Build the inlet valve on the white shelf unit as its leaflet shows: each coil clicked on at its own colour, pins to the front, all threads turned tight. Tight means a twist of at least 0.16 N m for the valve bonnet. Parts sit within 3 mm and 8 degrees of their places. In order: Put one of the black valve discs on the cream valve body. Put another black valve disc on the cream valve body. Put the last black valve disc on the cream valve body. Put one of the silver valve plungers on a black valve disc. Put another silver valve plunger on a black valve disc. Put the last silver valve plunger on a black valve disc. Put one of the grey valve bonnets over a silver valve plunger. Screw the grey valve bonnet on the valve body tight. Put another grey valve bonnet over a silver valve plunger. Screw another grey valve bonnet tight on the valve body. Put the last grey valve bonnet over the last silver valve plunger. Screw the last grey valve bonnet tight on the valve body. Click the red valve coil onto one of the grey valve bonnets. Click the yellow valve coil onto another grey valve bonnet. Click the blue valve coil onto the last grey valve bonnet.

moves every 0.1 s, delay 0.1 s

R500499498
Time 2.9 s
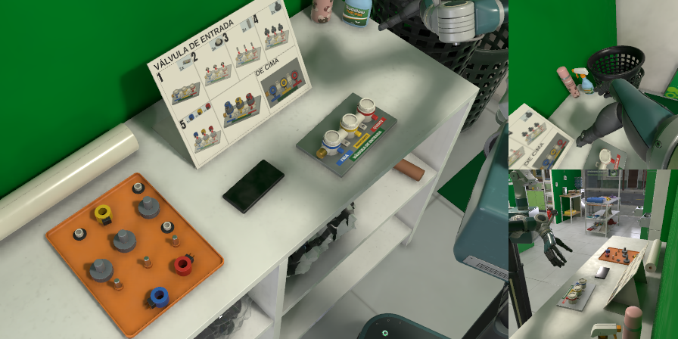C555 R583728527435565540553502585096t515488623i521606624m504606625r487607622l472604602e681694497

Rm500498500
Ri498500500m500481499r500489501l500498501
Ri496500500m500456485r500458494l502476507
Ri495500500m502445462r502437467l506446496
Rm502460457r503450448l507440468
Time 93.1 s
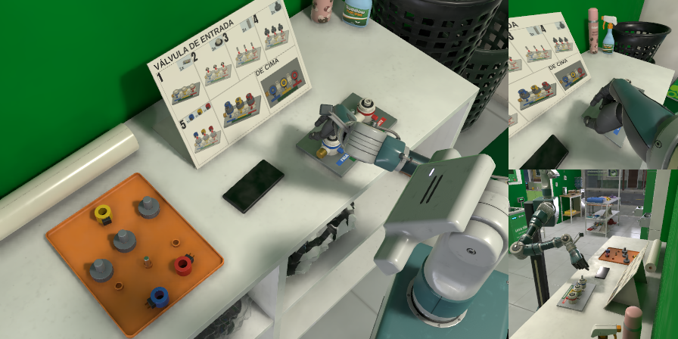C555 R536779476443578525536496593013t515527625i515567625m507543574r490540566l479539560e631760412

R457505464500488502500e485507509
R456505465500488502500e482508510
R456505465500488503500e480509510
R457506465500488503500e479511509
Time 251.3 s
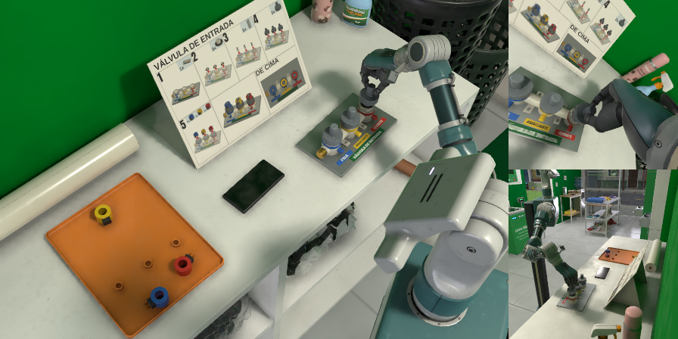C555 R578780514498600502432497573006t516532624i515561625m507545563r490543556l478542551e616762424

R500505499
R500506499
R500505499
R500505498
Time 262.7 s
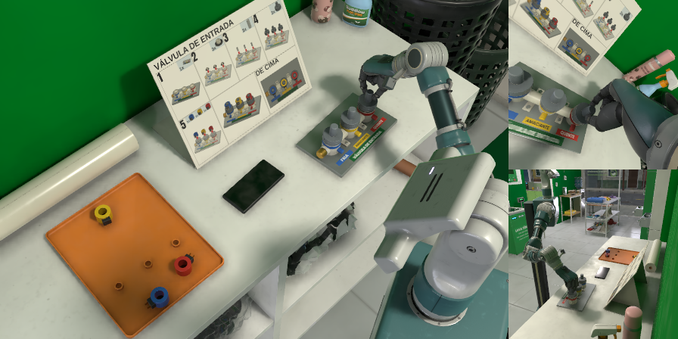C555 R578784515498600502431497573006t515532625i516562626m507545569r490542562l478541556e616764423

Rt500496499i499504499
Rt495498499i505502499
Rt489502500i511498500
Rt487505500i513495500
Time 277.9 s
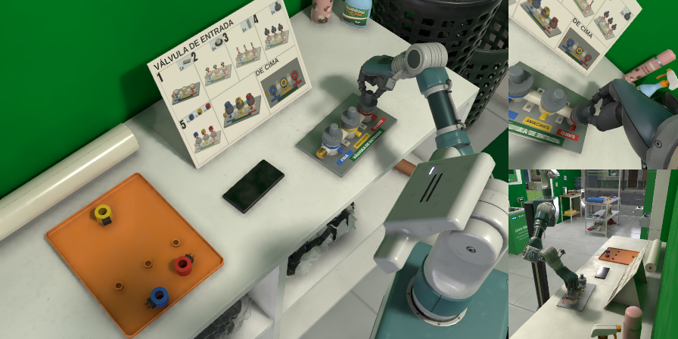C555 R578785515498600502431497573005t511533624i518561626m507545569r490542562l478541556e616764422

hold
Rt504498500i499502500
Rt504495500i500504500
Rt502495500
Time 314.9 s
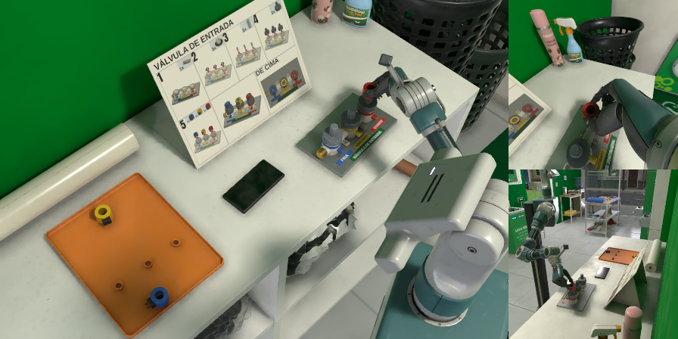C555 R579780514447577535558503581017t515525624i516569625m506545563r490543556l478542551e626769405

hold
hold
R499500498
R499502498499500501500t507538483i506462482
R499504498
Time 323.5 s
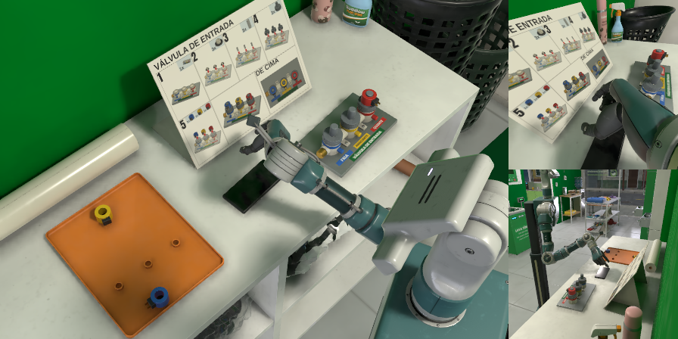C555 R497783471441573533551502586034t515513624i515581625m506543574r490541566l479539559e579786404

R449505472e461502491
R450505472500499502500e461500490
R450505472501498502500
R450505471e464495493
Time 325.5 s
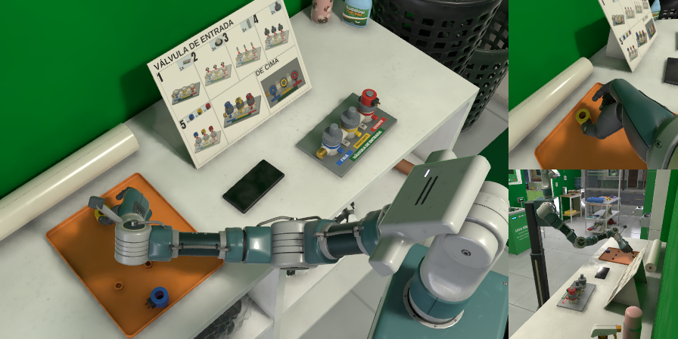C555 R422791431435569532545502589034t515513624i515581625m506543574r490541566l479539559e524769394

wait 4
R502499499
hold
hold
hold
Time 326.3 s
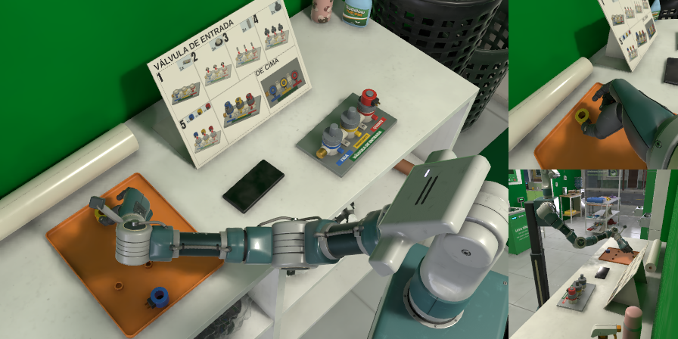C555 R422791431435570531545502589034t515513624i515581625m506543574r490541566l479539559e524769394

R498503500501499501500
R495507502
R491512504501500500500
R489515505502500500500
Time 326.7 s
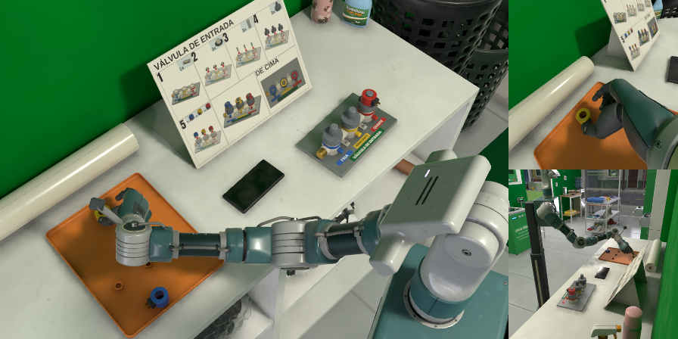C555 R420794432435569532545501589034t515513624i515581625m506543574r490541566l479539559e523768394

R489516505
R492515505
R494512503
R496510501
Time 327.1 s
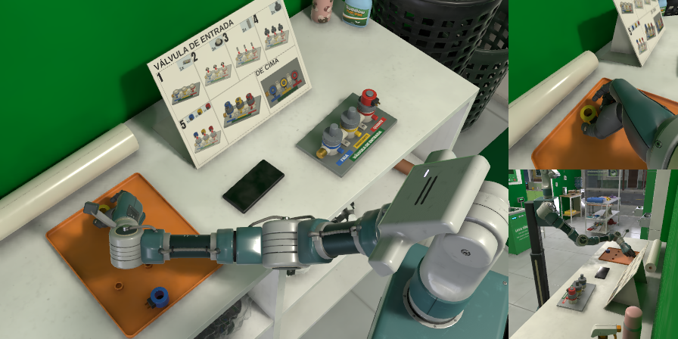C555 R416801434435568533545500590034t515513624i515581625m506543574r490541566l479539559e519765392

R497507500
R499505500
R500502499
R501500499501500501500
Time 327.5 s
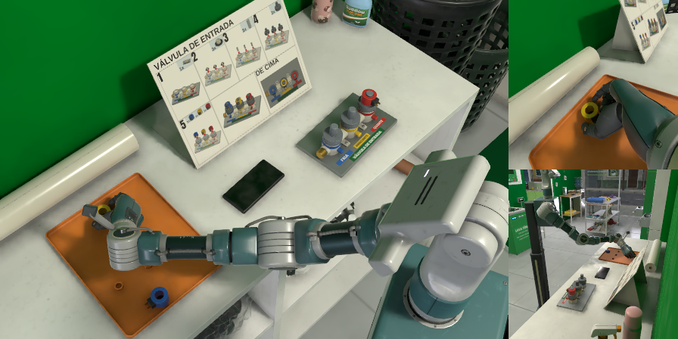C555 R415804435435568533544500590034t515513624i515581625m506543574r490541566l479539559e518763392

hold
R501499499500500500500
hold
hold
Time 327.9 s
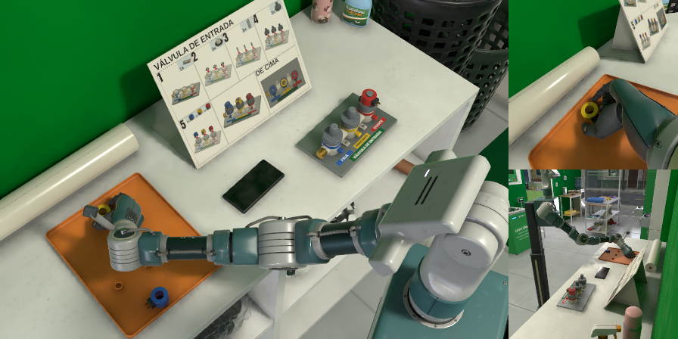C555 R415804435434568533544500590034t515513624i515581625m506543574r490541566l479539559e518764392

hold
R500499498
R500498498t500503500i500497500
R500498498t500505500i500495500
hold
Rt500504500i500495500
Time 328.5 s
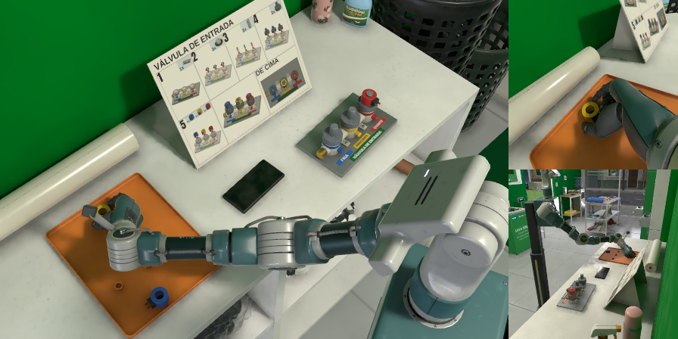C555 R415803435434568533544500590029t515516624i515577625m506543574r490541566l479539559e518763392

Rt500503500i500496500
Rt500503500i500496500
Rt500503500i500496500
Rt500503500i500496500
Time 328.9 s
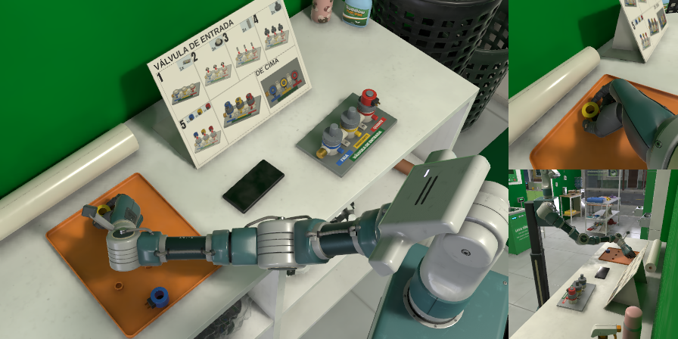C555 R415803435434568533544500590023t516520624i515572625m506543574r490541566l479539559e518763392

Rt500504500i500496500
Rt499500500i500501500
Rt501514497i502486496m500500499r500500499l500501499
Rt502529491i504471490m500500497r500500497l501501498
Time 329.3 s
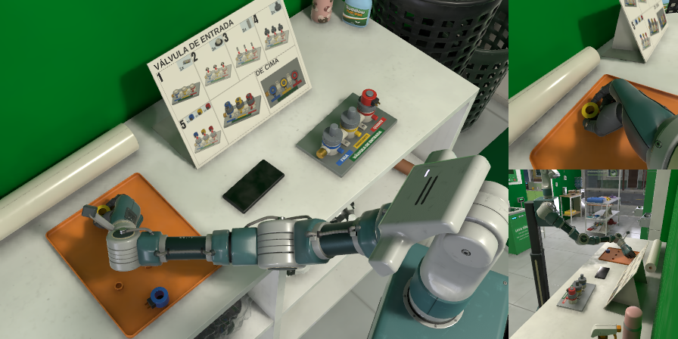C555 R415803435434568533544500590019t515523624i516570625m506543574r490541566l478539559e518763392

Rt504539484i506461483l501501497
R501494499i506463483m500500497r500500497
R502488499t504539483i506462482m500500497r500500497l500500498
R506480501m500500497r500500497l500500498
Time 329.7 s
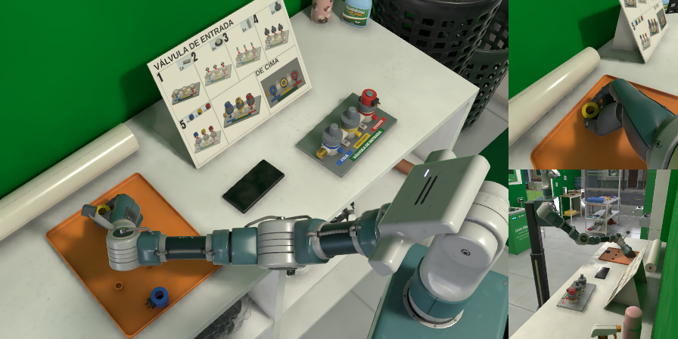C555 R415801435434568533544500590016t515525624i515568625m506543570r490541562l479540556e518764392

R513476503500499500500t505539484m500500497r500500497l500500498
R526477510501498500500e526516521
R539483515501497500500m500500497r500501497l500501498e538521527
R548488519500497500500
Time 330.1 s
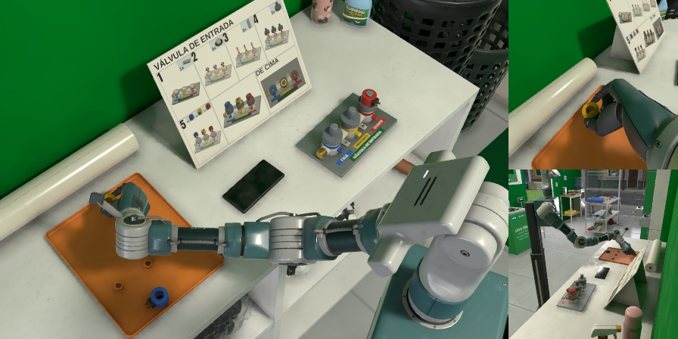C555 R424793439434568531542499591016t514525624i516569625m506543566r490541559l479540554e528770400

R551490521500497500500t507538484m500500497l500501498
R551492521501496500500m500501498r499501498l500501498
R551492521501496500500
R551491521500496500500e551506525
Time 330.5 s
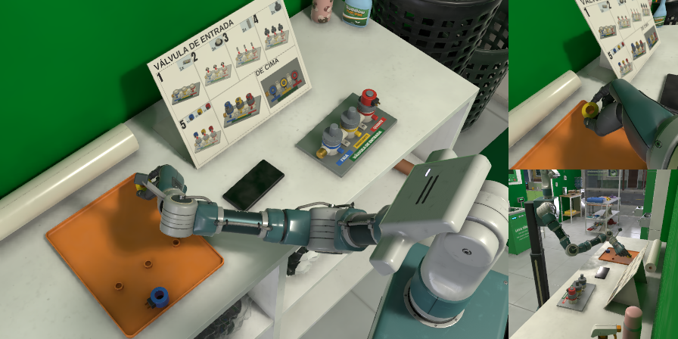C555 R445789448432568528538499593017t515525624i516568625m506544563r490542556l478542551e549777409

R552491521500497500500e552501525
R552491521500497500500e553498523
R551492521500497500500e554495521
R551491521500497500500e555490520
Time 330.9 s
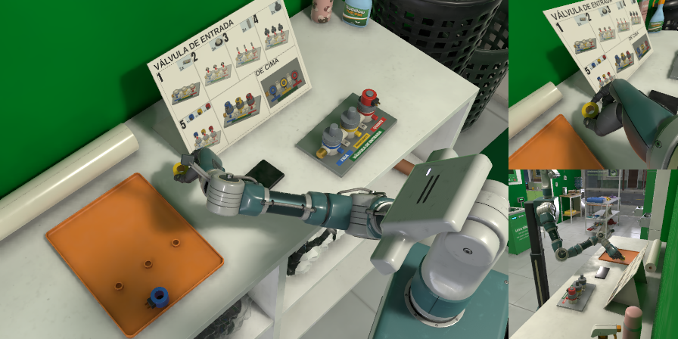C555 R466786457431568524533500594017t515525624i516568625m506544563r490542556l478542551e571777419

R551491521501497500500e557486518
R551491520501496500500e558481517
R551491520500496500500e558476515
R551491520500497500500e558471512
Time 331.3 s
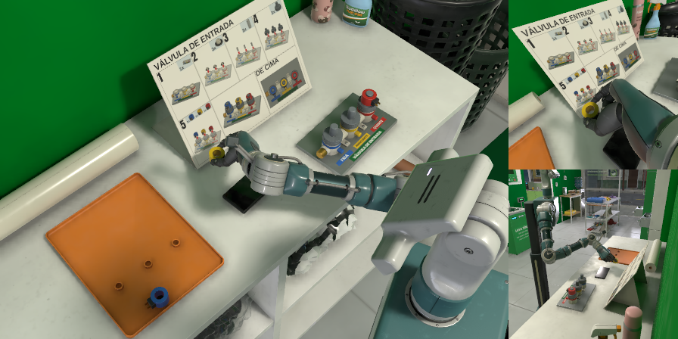C555 R487783466429568521528499596017t515525624i516568625m506544563r490542556l478542551e595770426

R551491520500497500500
R551491520500497500500
R551491521500497500500t507539483m500501499r500501500
R550491521500497500500
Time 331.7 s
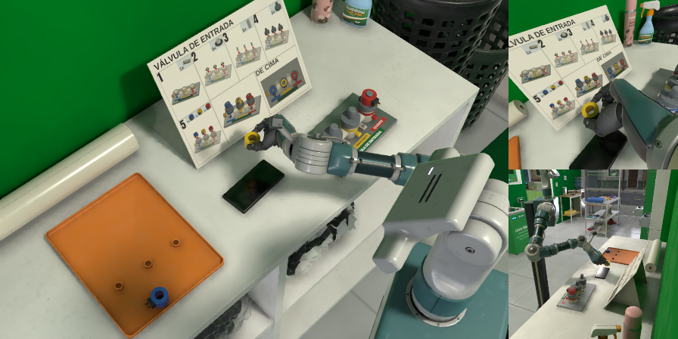C555 R508779476428567518524500597017t515525624i516568625m506545563r490542556l478542551e618756428

R550491521501496500500
R551491521501497500500e542477480
R552491521501497500500e538476479
R551490521500497500500e532483476
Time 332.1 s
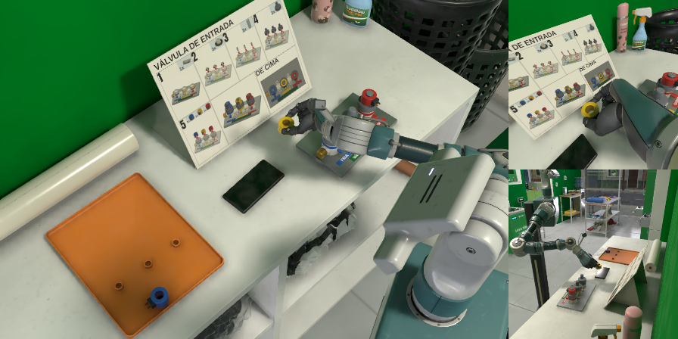C555 R529776485428568514518500598017t517525624i516568625m506545562r490543556l478542551e636746420

R551490522500497500500e524494472
R549491522501498500500e518502472
R547492520501498500500e513503476
R542493518501497500500e509503482
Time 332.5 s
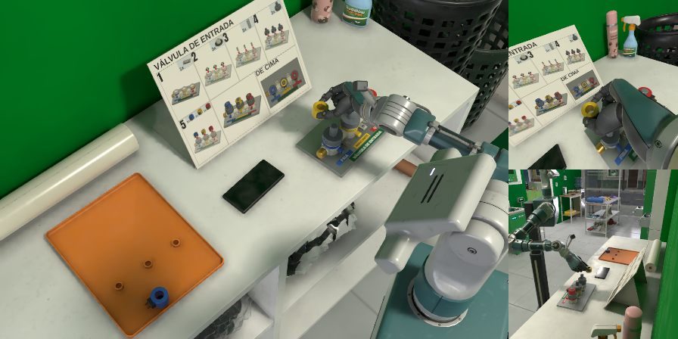C555 R550772494427568511514500599017t517525624i516568625m506545562r490543556l478542551e644745409

R538493516e505503487
R532497514500498500500e502505491
R526502511e499507493
R517509507501499500500e495513494
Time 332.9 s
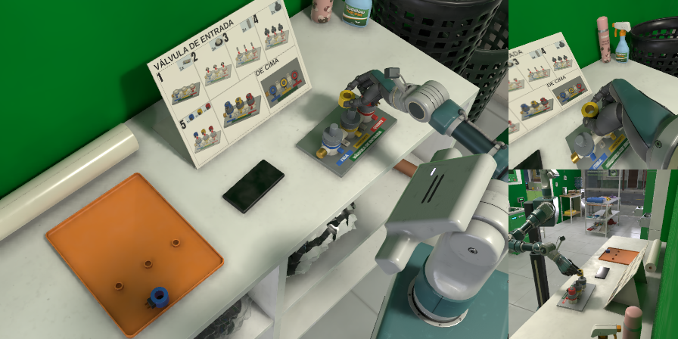C555 R564772500427567508511500599017t517525624i516568625m506545562r490543556l478542551e646747404

R508512503e492517495
R502513500e493514497
R500509500e496506500
Re498502501
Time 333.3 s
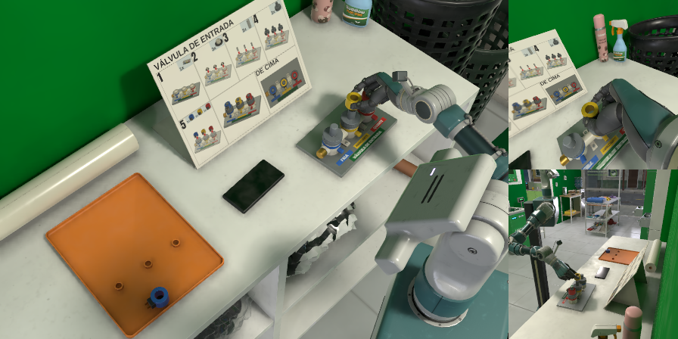C555 R567776501427567509511499599017t517525624i516568625m506545562r490543556l478542551e644753402

R499501499
Rt504539483
hold
hold
hold
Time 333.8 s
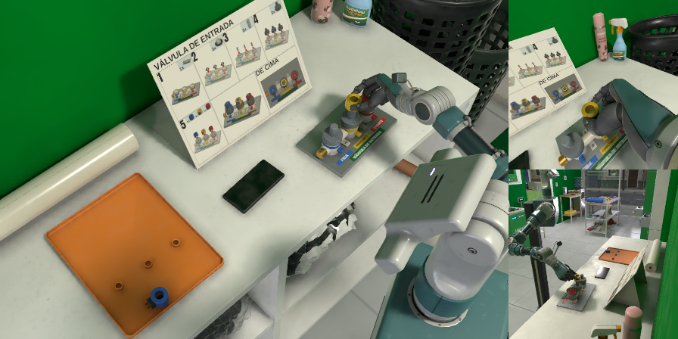C555 R566777501427567509511499599017t517525624i516568625m506545562r490543556l478542551e643753402

hold
R498499499
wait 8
R499501498
R500502498500500499500
R501504497500500498500
R501505498
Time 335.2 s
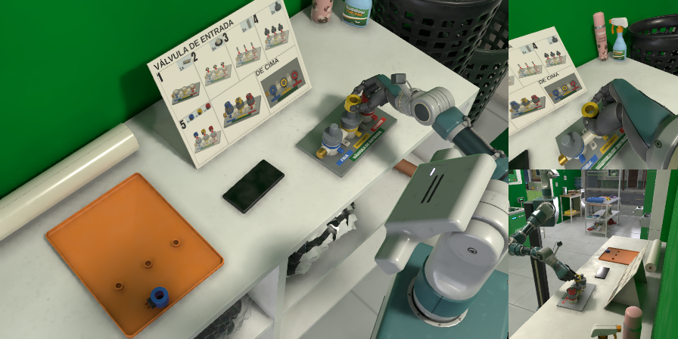C555 R567778501427568509511499599017t517525624i516568625m506545562r490543556l478542551e643753402

R500505498
R499505499t503539483
R499505499
R499506499
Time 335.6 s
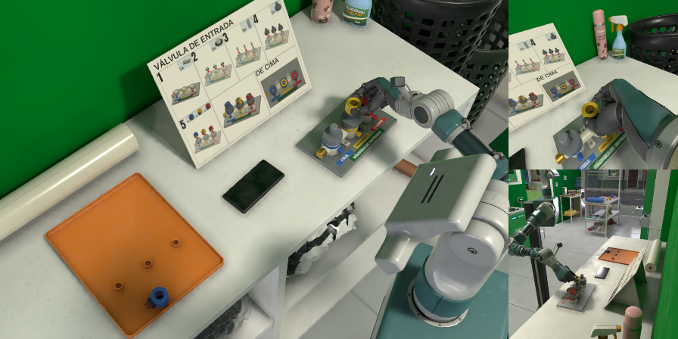C555 R567780501428569509511499599017t516525624i516569625m506545562r490543556l478542551e643754401

R499505499
R499505500
R499505500
R499506499
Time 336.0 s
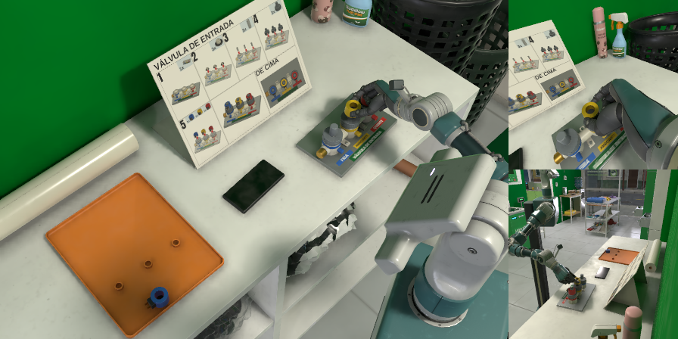C555 R567783501428569509511499599017t515525624i516568625m506545562r490543556l478542551e643755401

R499506499
R499506499
R500505499
R500505499501500500500
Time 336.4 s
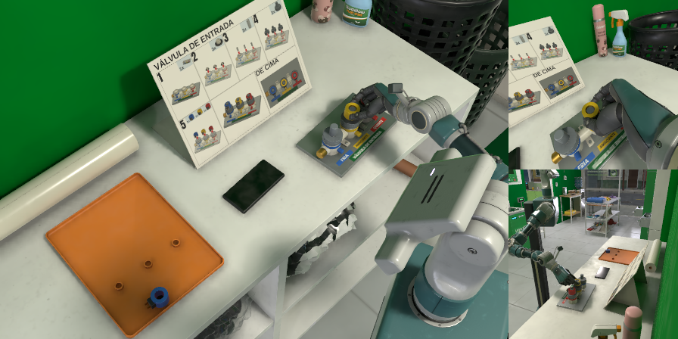C555 R567785501428569509511499599017t515525624i516569625m506545562r490543556l478542551e642755401

R499504499
R499503500
hold
hold
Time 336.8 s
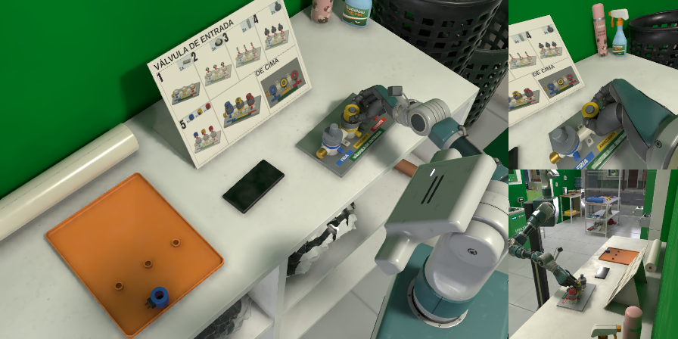C555 R567786501428568509511498599017t516525624i516568625m506545562r490543556l478542551e642756401

R499501499
R499503499
R499505499
R499507499
R499509500
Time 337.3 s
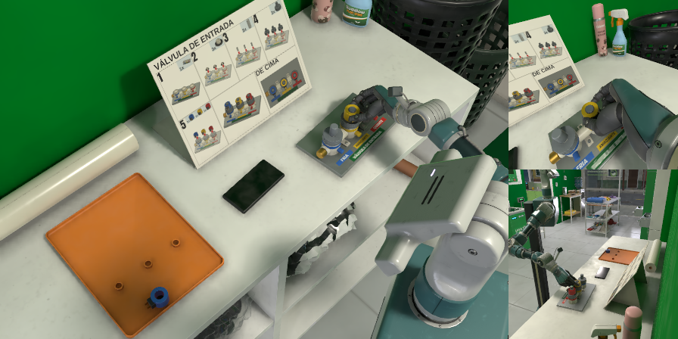C555 R567787501427568509510498599017t517525624i516569625m506545562r490543556l478542551e642756400

R499511500
R499513500
R499515500
R499517500
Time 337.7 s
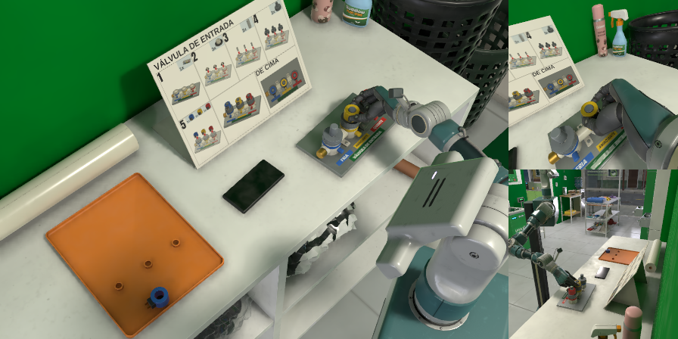C555 R567787501427567510510497599017t520525624i517568625m506545562r490543556l478542551e642756401

R498518499
R498501501500500500500
R498500500498500499500
R498502500
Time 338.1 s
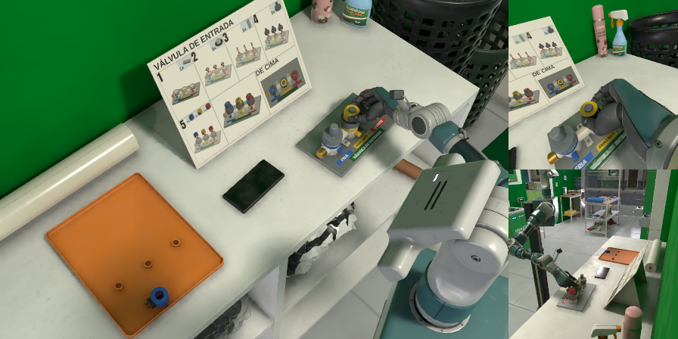C555 R567787501426567510510496599017t519524624i517568625m506545562r490543556l478542551e642756401

hold
hold
hold
R498501499499500499500
R498499499
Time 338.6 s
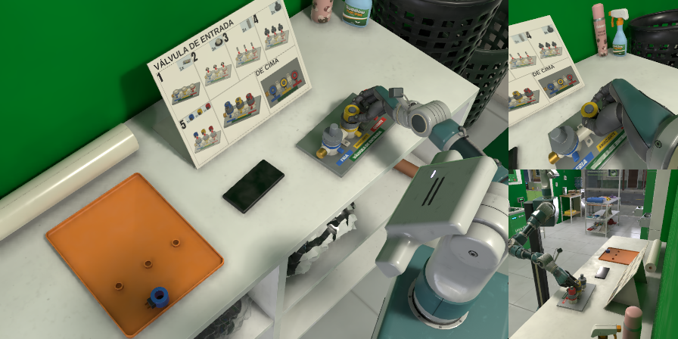C555 R567787501427568509510498599017t519524624i516568625m506545562r490543556l478542551e642756401

R498498499
hold
Rt504540483i506463483
hold
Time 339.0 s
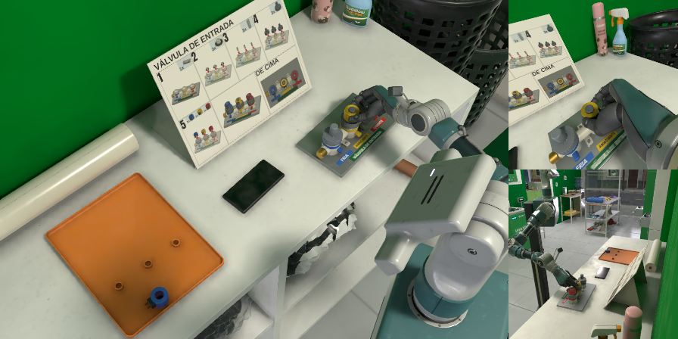C555 R567787501427568509510498599017t517524624i515568625m506545562r490543556l478542551e642756400

hold
Rt502521494i503480494
Rt501500500i501500500
R499499499t501499500i501501500
Rt501499500i501501500
Rt500499500i500501500
Rt500498500i500502500
Rt499491499i500509500m500499504r500500503l500499503
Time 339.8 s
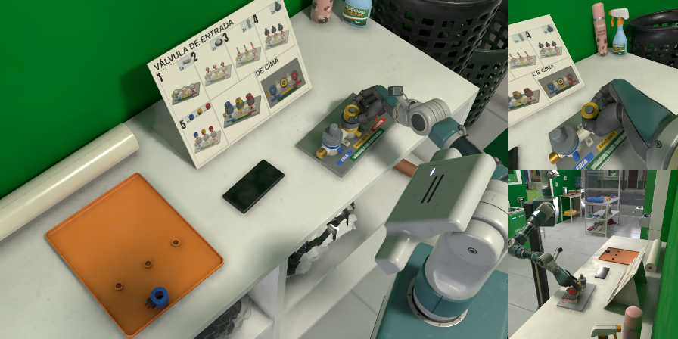C555 R567786501427568509510498599023t517521624i515571625m506545562r490543556l478542551e642756400

Rt499493500i500509500m500498507r500499504
Rt499496500i500505500m500499508r500498507l501498506
Rt499500500i499500500m500500506l500499503
R499497499t499500500i499500500m500500505r500501503l500500503
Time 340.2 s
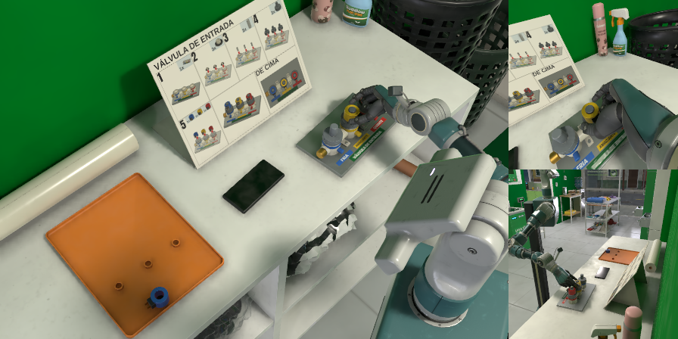C555 R567786501427568508510498599032t516514624i515579625m506544571r490541563l478540556e642756401

R499492499r500500502l500500502
R498484498t499504500i500498500r500499503l501499503
R497476497500500499500t500509500i501493500m500500499r500499501l501499501
R489476489t500502500i501498500m500500501r500500501l501500501
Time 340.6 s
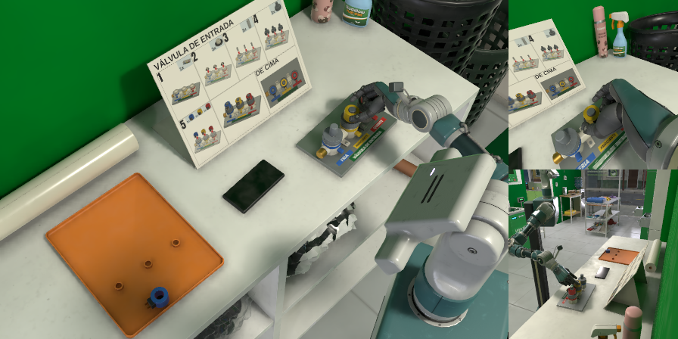C555 R566781500428568509510498599027t515518624i515576625m506543574r490540566l478539559e643755401

R478482477500499498500t500498500i500501500m500500501
R468492466499498497500r500500501
R463500460499498497500
R461504458499498497500e491515492
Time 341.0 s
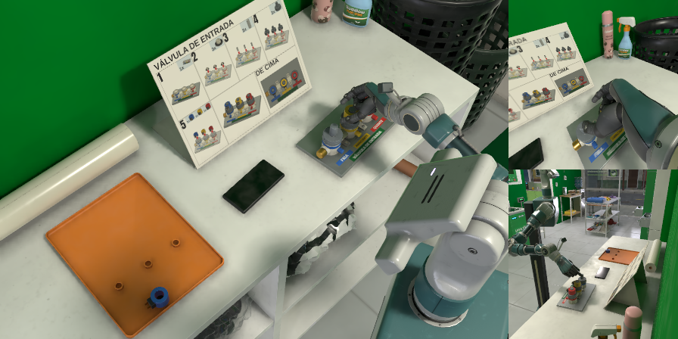C555 R555776488430571507509499600029t515516624i515577625m506543575r490540566l479539559e641758398

R461506457499498497500e489516493
R461506458500498497500e487517495
R462507458500498497500e484519496
R462506458499498497500e482518499
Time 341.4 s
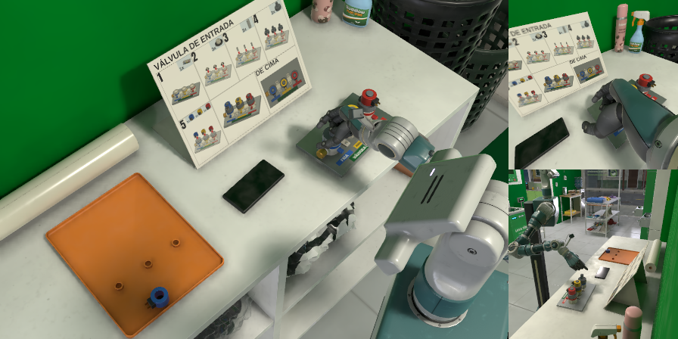C555 R540779471433574506506498600029t515516624i515577625m506543575r490540566l479539559e635766395

R461506458499498497500e479518500
R461506458499498497500e477518501
R462506458499498497500e474519501
R462506458499498496500e471520502
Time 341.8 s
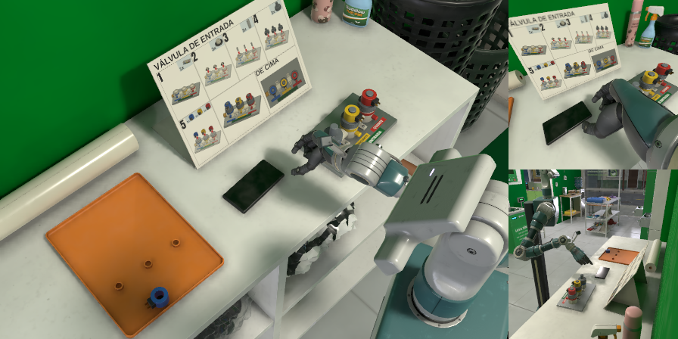C555 R524782454436577503504499600029t515516624i515577625m506543575r490540566l479539559e626774395

R462506458500498496500e468520501
R462506458500498497500e465520499
R462506458499498497500e462520497
R462505458499498497500e459519495
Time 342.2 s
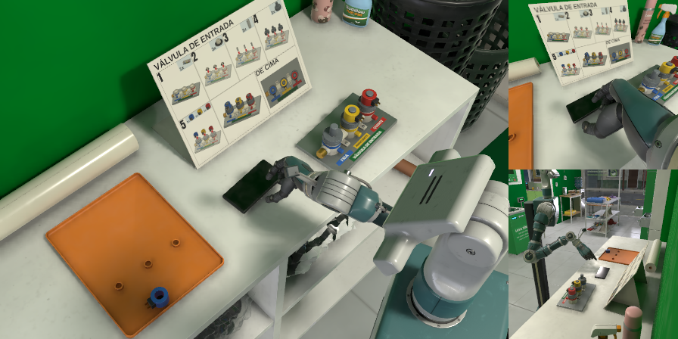C555 R509784437440580502502500600029t515516624i515577625m506543575r490540566l479539559e611783394

R462506458499498497500e458517492
R462506458500498497500e458515489
R462506458500498497500e457513486
R462506458499498497500e457510484
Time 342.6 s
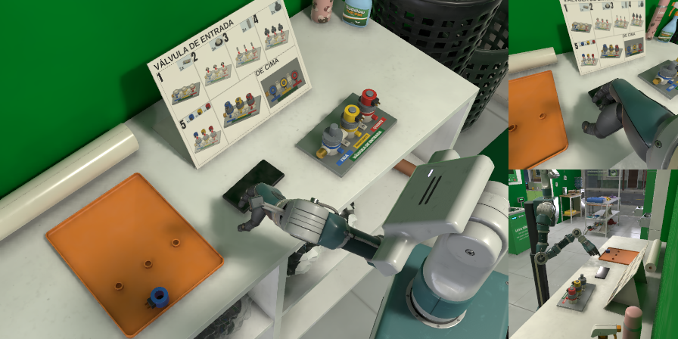C555 R493787419443582500500500600029t515516624i515577625m506543575r490540566l479539559e593790389

R462506457499498497500e458506492
R463506458500498497500e460502502
R465506460500498497500e461498510
R468505463499498497500e463498503
